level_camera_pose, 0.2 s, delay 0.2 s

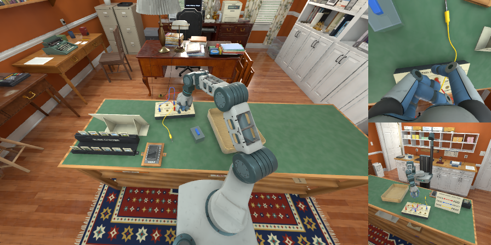R -20 627 624, -23 97 5, -73 -20 65, 0, tips 0 20 131, 18 0 158, 0 -19 96, -18 0 157. Base. Head 1 51. Camera 752, 0 77 63, 100 0 0
R495657406477597505427480565000t500500500i500500500m500500500r500500500 B500500500 E500500

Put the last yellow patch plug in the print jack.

R486665393512596474437528572000t500506494m500495501 E499500
